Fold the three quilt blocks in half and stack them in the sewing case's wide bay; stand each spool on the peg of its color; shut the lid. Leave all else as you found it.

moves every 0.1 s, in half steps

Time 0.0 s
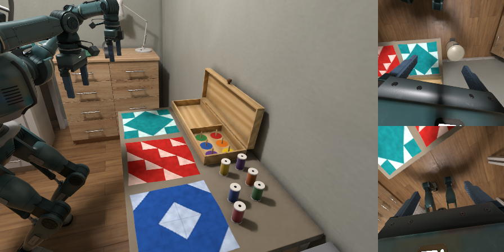C530 R409574432500600500501500400110e374532366 L417568519500600500498500600110e356527560

hold
B503499502
B511495507
B522490513
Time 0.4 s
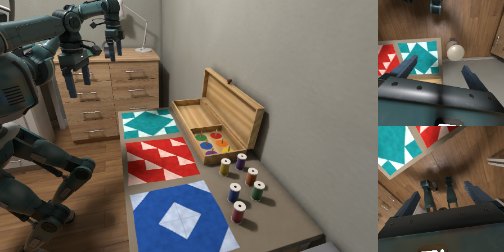C530 R412574432500600500502500400110e377532366 L419567520500600500497500600110e357527559

B533486520
B543482526
B551479531
B556477534
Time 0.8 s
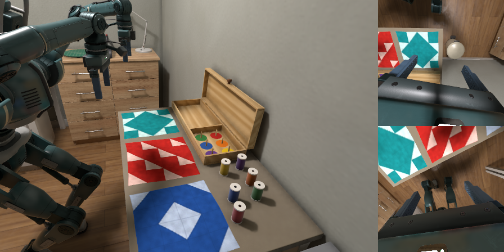C530 R433574433500600500511500401110e401532364 L433567521500600500489500599110e366527556

B559476536
B560475537
B560475537
B557477535
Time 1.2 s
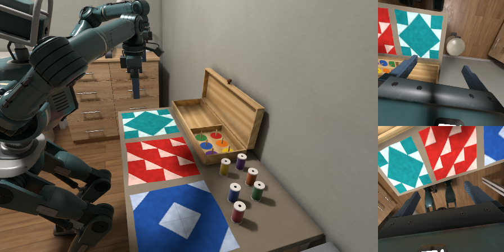C530 R461574437500600500521500402110e436532365 L452568524500600500478500597110e381527552

B551479531
B543482526
B535485521
B525489515
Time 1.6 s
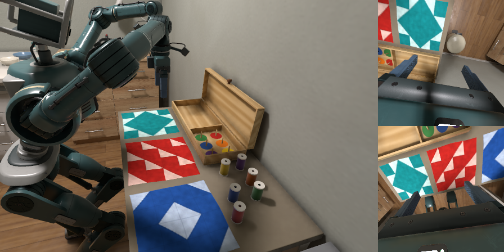C530 R480575441500600500529500404110e463532368 L464568528500600500470500596110e393527550

B513494509
hold
hold
hold
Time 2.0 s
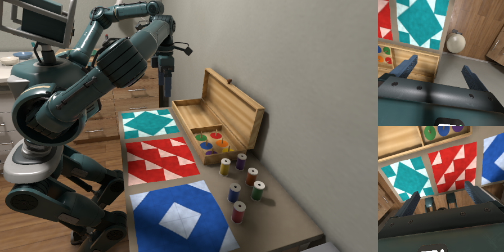C530 R482574442500600500530500404110e468532369 L465567528500600500470500595110e395527550

hold
hold
hold
R497508504500506500496 L498508498500506500496
R495516507500512500492 L497518495500512500492
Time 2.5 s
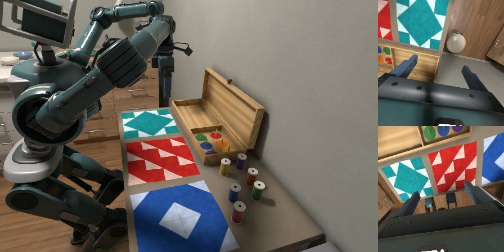C530 R482575442500600500528500404110e468532369 L465568528500600500471500596107e395527550

R494520509500514500500 L495524495500516500500
R492522511500516500496 L493526495500518500496
R492528513500520500500 L493528495500520500500
R491530515500522500496 L491532494500522500496
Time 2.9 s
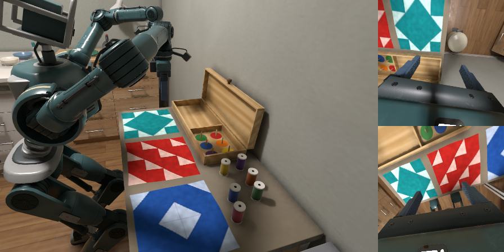C530 R480580444500600500516500401098e469533371 L464574527500600500484500599098e394530552

R491532515500524500500 L491536492500524500500
R489534514500526500496 L491538492500526500496
R487536516500526500500e500496512 L489540492500526500500e496512511
R487538518500528500496e499494516 L490544490500528500496e496512511
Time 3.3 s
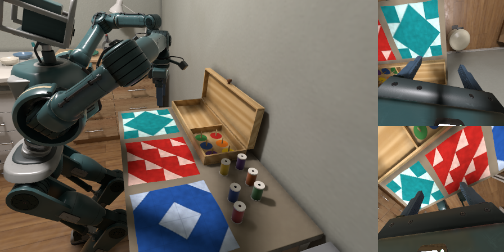C530 R478587448500600500497500400090e469533373 L462582525500600500503500600090e393533555

R487540518500530500500e501498516 L490544490500530500500e498516512
R489542518500530500496e503500519 L490546490500532500496e499520514
R487542518500532500500 L488548490500532500500e499520514
R486542520500532500496 L488548490500532500496e500520512
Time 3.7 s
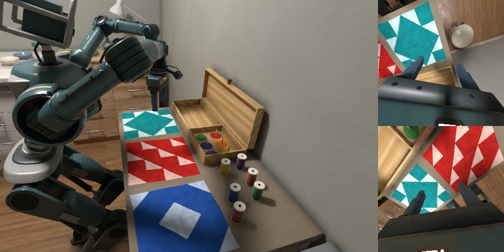C530 R475596452500600500474500404082e470532378 L459592523500600500526500597082e393537558

R486544520500532500500 L488548490500532500500e502520513
R486544520502532500496 L490550490500534500496e502520513
R486544520502534500500 L488550490498534500500e502520511
R486544520500534500496 L488550490500534500496
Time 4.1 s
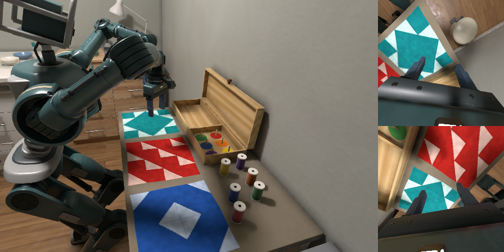C530 R473606456500600500451500413074e470533383 L457603521500600500549500587074e394541561

R486544520500532500500 L488548490500532500500
R486542520500532500496 L488548490500532500496
R487542518500532500500 L488548490500532500500
R487542518500532500496 L490546490500532500496
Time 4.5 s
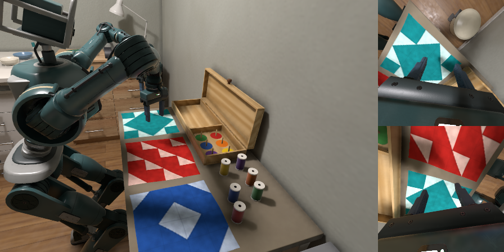C530 R470615460500600500431500428066e471533390 L454613519500600500569500573066e395546563

R487540518500530500500 L490544490500530500500
R489538518500528500496e496500536 L489542492500528500496e508510503
R489536518500528500500 L489542492500528500500
R489534516500526500496 L492540490500528500496
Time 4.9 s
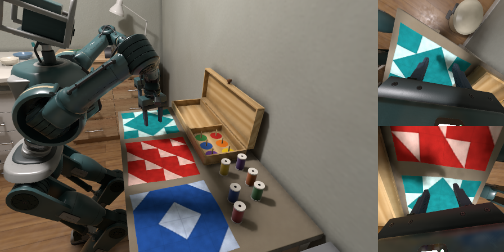C530 R467624464500600499417500445058e470534398 L452623517500600500583500556058e396549564

R489532514500524500500 L492536490500524500500e509524506
R492530513500522500496 L493532493500522500496
R492528513502520500500 L491530494500520500500
R492524511502518500496 L493528495500520500496
